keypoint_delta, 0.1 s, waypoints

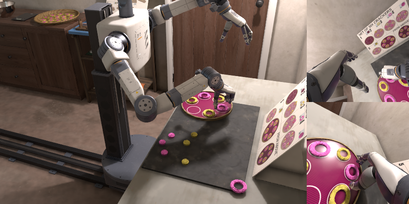R 295 844 1255, 0 100 0, 82 0 57, 70, tips 15 4 125, 24 89 125, 6 89 125, -10 40 65, -22 40 58. L 340 539 1306, 0 100 0, -93 0 38, 96, tips 15 12 123, 21 -106 124, 4 -106 125, -13 -107 122, -28 -104 102. Base. Camera 894, -3 54 84, 100 6 0

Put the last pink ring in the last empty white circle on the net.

R496478424484501520515501479t500499500i500500500m500500500r500500500l500500501 L500500500 B500500500
